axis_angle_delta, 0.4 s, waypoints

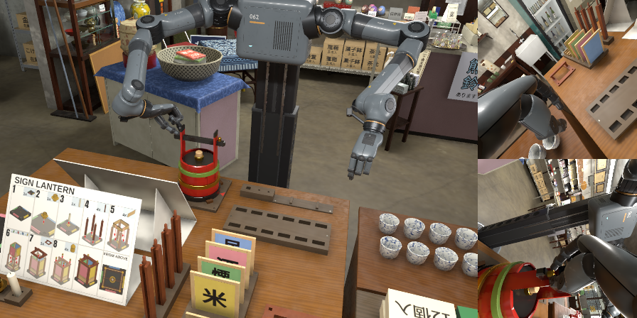R 463 -245 266, -7 64 -77, -94 23 27, 0, tips 15 35 124, 25 59 125, 6 44 69, -13 41 61. L 554 391 274, 0 0 -100, -99 17 0, 7, tips 16 -30 123, 25 -63 125, 6 -44 75, -13 -40 66. Base. Camera 1661 328 938, -82 -23 -51, -29 96 4

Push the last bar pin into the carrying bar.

right position: 0.0 0.0 0.0; rotation: 0.86 -0.50 -0.10 0.5; gripper: 0.5; thumb: 0.0 -0.4 0.0; index: 0.0 0.4 0.0; middle: 0.0 0.0 0.0; ring: 0.0 0.0 0.0
left position: 0.0 0.0 0.0; rotation: 0.81 -0.18 -0.55 0.2; gripper: 0.7; thumb: 0.0 0.0 0.0; index: 0.0 0.0 0.0; middle: 0.0 0.0 0.0; ring: 0.0 0.0 0.0
base: 0.0 0.0 0.0
